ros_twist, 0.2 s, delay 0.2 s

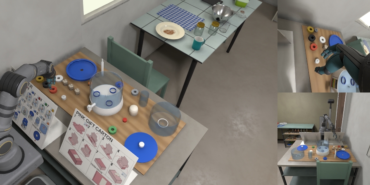R 488 220 185, -19 -14 -97, 77 59 -24, 41, tips 12 13 104, 20 66 105, 6 67 106. Base. Camera -45 -706 1317, 57 34 -75, 62 -78 11

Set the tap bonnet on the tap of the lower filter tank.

twist: {linear: {x: 0.084, y: -0.009, z: -0.159}, angular: {x: 0.24, y: -0.19, z: 0.61}}
gripper: {position: 0.041}
thumb: {thumb_x: 0.000, thumb_y: 0.000, thumb_z: 0.000}
index: {index_x: 0.000, index_y: 0.000, index_z: 0.000}
middle: {middle_x: 0.000, middle_y: 0.000, middle_z: 0.000}
cmd_vel: {linear: {x: 0.000, y: 0.000}, angular: {z: 0.00}}
